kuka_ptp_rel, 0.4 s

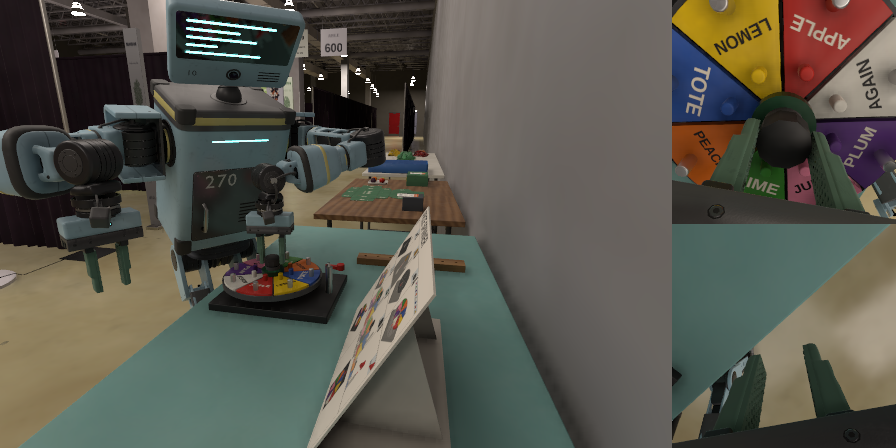R joints 101 75 -79 115 -92 92 32, 419 -393 169, 0 0 -100, 13 -99 0, 32. L joints 110 8 -102 110 85 -79 -122, 344 -31 99, -1 0 -100, -71 -71 0, 41. Torso joints 447. Base. Camera 1121 -467 433, -74 62 -27, 64 77 0

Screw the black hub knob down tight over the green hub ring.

L: PTP_REL {A1 0.65, A2 -0.10, A3 -0.70, A4 0.23, A5 0.23, A6 1.02, A7 -34.98}
L: GRIP(51.6)
